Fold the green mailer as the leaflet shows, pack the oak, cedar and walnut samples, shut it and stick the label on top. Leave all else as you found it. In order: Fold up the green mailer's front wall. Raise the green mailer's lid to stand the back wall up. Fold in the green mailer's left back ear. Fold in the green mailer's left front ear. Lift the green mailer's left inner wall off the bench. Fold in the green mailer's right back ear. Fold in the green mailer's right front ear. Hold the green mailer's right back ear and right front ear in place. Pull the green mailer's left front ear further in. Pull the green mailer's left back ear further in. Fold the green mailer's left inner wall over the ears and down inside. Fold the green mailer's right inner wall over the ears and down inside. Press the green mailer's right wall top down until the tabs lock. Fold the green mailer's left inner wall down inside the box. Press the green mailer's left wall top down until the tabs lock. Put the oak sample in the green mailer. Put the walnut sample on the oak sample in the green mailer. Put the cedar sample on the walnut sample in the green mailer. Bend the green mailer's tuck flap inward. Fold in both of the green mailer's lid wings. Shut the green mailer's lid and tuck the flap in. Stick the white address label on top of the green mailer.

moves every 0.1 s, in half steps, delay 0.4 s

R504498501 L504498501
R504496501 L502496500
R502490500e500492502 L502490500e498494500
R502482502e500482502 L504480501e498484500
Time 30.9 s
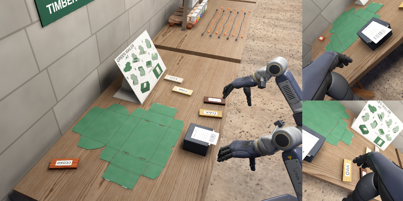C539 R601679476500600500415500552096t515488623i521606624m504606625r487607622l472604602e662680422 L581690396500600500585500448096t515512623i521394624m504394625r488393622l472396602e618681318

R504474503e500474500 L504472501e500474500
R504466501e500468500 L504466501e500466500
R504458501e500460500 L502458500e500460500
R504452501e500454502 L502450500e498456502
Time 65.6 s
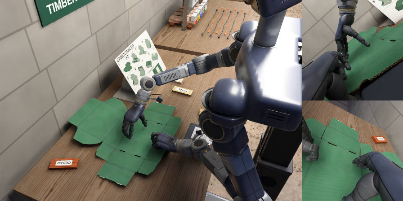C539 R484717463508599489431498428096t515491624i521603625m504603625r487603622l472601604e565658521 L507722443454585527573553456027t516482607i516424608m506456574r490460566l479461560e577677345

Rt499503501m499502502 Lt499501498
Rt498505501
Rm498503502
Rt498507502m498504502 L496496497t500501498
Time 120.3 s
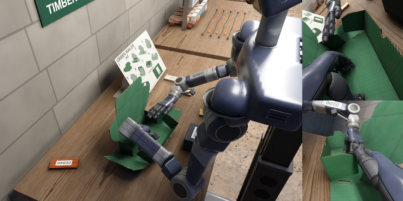C539 R518720483486579440430449450029t556604574i526641600m504654602r483645597l461624584e610663522 L491722448499600501466500406064t515492624i521413626m504414625r488414622l472412609e530685370

Rl497495505 L507424467500504500500
L503452442500508500500
Rl497495505 L500478419498510500500
Rl497496504 L502492409498512498500e526508478
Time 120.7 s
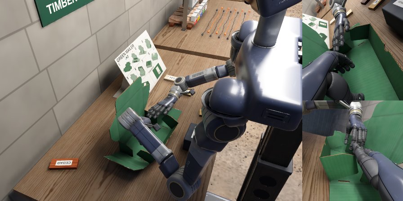C539 R518720483486579440430449450029t556604574i526641600m504654602r483645597l461623585e610663522 L493706447500600500466500406064t515493624i521413626m504414625r488413622l472411609e528685370

L503498413500512498500
L501500443
Rl498496505 L501502478
L501502496
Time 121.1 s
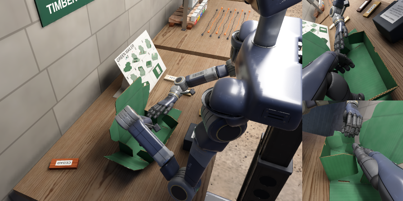C539 R518720483486579440430449450029t556604574i526641600m504654602r483645597l460622585e610663522 L493697433499600500460500408065t515493624i521413626m504413625r488413622l472411609e528685368

hold
Rl498494506
Rl498493506
L500500498
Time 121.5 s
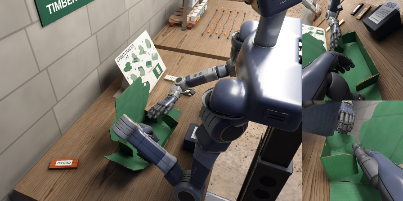C539 R518720483486579440430449450029t556604574i526641600m504654602r483645597l460623585e610663522 L494697423500600501456501410065t515493624i521413626m504413625r488413622l472411609e532686366

Rl498496503 L501500496
Rl498496503
Rl498498502 L502500498
hold
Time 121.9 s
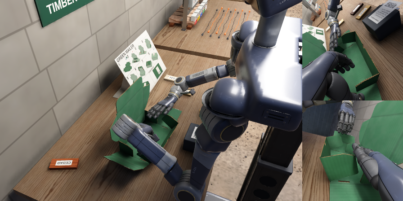C539 R518720483486579440430449450029t556604574i526641600m504654602r483645597l460622586e610663522 L494697423500600500456500410065t515493624i521413626m504413625r488413622l472411609e532686366

hold
L500506500t500494500i500504500m500505500r500505500l500505500
L500512498
L502516498t500494500m500505500r500505500l500505500
L502514498t500495500i500504500m500505500r500505500l500505500
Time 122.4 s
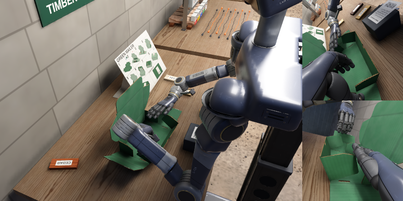C539 R518720483486579440430449450029t556604574i526641600m504654602r483645597l460622586e610663522 L494697423500600500456500410065t515493624i521413626m504413625r488413622l472411609e532686366

L500514498i500504500m500505500r500505500l500505500
L500514498t500496500i500504500m500505500r500505500l500505500
L500514498t500496500i500505500m500505500r500505500l500505500
L500514498i500505500m500505500r500505500l500505500
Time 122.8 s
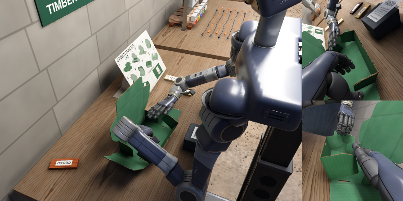C539 R518720483486579440430450450029t556604574i526641600m504654602r483645597l460622585e610663522 L494699423500600500456500410055t515488624i521417626m504418625r488417622l472416609e534686366

L500514498t500497500i500506500m500505500r500505500l500505500
L502514498t500496500i500506500m500505500r500505500l500505500
Rl498497503 L502514498i500506500m500505500r500505500l500505500
L500514498t500496500i500506500m500505500r500505500l500505500
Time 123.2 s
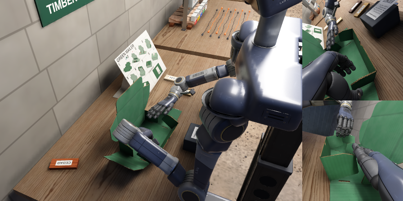C539 R518720483486579440430450450029t556604574i526641600m504654602r483645597l460622585e610663522 L494703423500600500456500410044t515482624i521423626m504425625r488424622l472424609e536686366

L500514500t500496500i500507500m500505500r500505500l501505500
L500512500t500496500i500507500m500505500r500506500l501505500
Rl498497504 L502508498t500496500i500507500m500505500r500506500l500505500
Lt500496500i500507499m500505500r500506500l500505500
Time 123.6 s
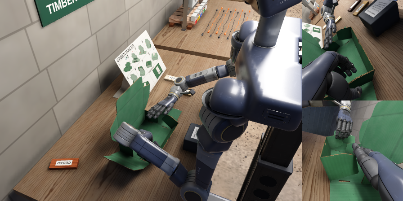C539 R518720483486579440430450450029t556604574i526641600m504654602r483645597l460622585e610663522 L494706423500600500456500410033t515479624i521430626m504431625r488431622l472430609e538687367

Lt500496500i500507499m500505500r500506500l500505500
Rl498497503 Lt500496500i500506500m500505500r500506500l500505500
Rl498496504 Lt500495500i500504500m500505500r500506500l500505500
Lt499495500i500505500m500505500r500506500l500505500
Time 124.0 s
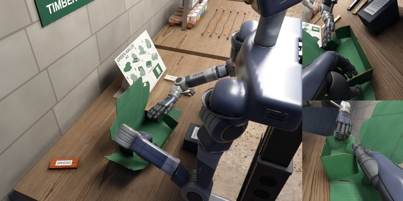C539 R518720483486579440430450450029t556604574i526641600m504654602r483645597l460623585e610663522 L494708423500600500456500410022t515475624i521438626m504436625r488437622l473436609e539687367

Rl498497503 Lt499495500i500505500m500505500r500505500l500505500
Rl498497503 L498500500t500495500m500505500
L491504507t500495500
R500506500500500498500 L484508514t500498499i500503499m500501499r500504500l500504500
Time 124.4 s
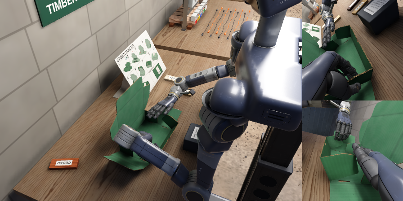C539 R518720483486579440430449450029t556604574i526641600m504654602r483645597l460623585e610663522 L494708423500600500456500410009t516469624i521446625m504443626r488445622l472443609e539687367

R498512502505500507500 L481512517t501493498i499506498m500501499l500504500
R493520503510500516500 L483514518t501488495i499509496m500502498
R491524505513500520500l498496504 L483516516t501486495r500503498
R491524505513502520500e501516482 L486518514t501485495i499508497m500503499r501505498
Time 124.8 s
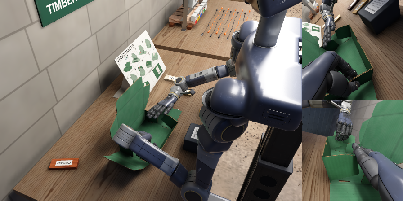C539 R518720483486579440430449450029t556604574i526641600m504654602r483645597l460623585e610663522 L492709424500600500456500410001t515465625i521448626m504449626r488449622l472447609e538687367

R493524505511502518500e500514486 L491512509
R493524505510500516500 Lt501486496r501505498
R495518503507500507500t499501500
Rt501499501
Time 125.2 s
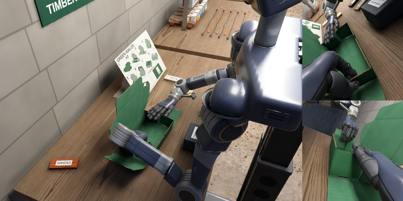C539 R516723484476580445437444446029t556604574i526641600m504654602r483645597l460623585e611666518 L489711427500600500456500410000t515464624i521451625m504449624r487451623l472451609e533686367

Rt500499502
Rt501498503
Lt500489496i500505498m500502499r501504498
Rt501498504 Lt500496499i500502500m500501500r500501499
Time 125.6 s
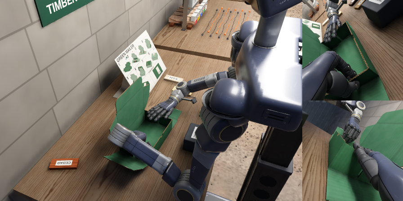C539 R514726485465580450444440443027t555605572i526641600m504654602r483645597l460623585e611669515 L488713428500600500456500410000t515464624i521451625m504450625r487451623l472451609e532686367

Lt500501500i500499500m500499500r500499500l500499500
Rt501497504 Lt500502500i500497501m500497500r500497500l500497500
R502512502l499495505 Lt500503500i500497501m500496500r500496500l500496500
Lt501504500i500496500m500495500r500496500l500495500
Lt500510499i499486500m500486500r500485500l499484500
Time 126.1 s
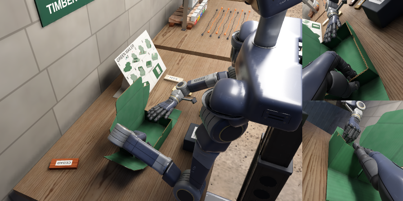C539 R514726485465580450444440443028t555605573i526641600m504654602r483645597l460623585e611669515 L488713428500600500456500410000t515465625i521451625m504450625r487451623l472451609e532686367

Lt500517500i500477500m500481501r500477500l500478500
Rl499496504 Lt500514500i500479499m500485500r501481500l500481500
Rt504497502 Lt500506500i500487499m500489500r501492499l500488500
Li500495499r501496499l501494500
